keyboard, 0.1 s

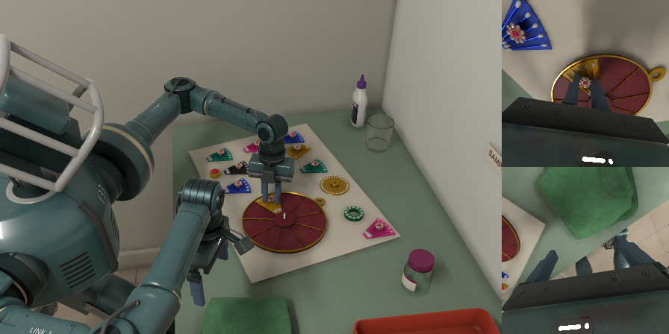R -102 811 684, 0 100 0, -33 0 -94, 110. L 26 932 1048, -2 100 -9, 97 0 -24, 21. Base. Camera 963, -2 62 79, 100 3 0

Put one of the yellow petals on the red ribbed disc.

L> z18
